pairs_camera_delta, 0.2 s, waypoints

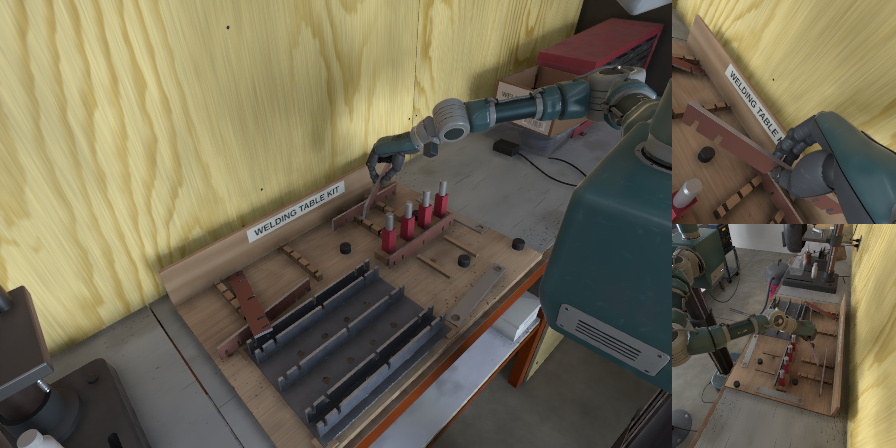R 110 -114 1016, -19 71 68, -93 -36 12, 1, tips 15 40 124, 24 55 125, 6 55 125, -10 42 57, -21 38 54. Base. Camera 749, -6 -78 -62

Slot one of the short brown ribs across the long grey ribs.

position x=+3 y=+22 z=-37 rotation rx=-1.3 ry=-6.4 rz=-6.4 grip=-1 thumb thumb_x=+2 thumb_y=+21 thumb_z=-9 index index_x=-2 index_y=-9 index_z=-4 middle middle_x=-1 middle_y=-10 middle_z=-5 ring ring_x=+0 ring_y=+0 ring_z=+0 little little_x=+1 little_y=+0 little_z=+0
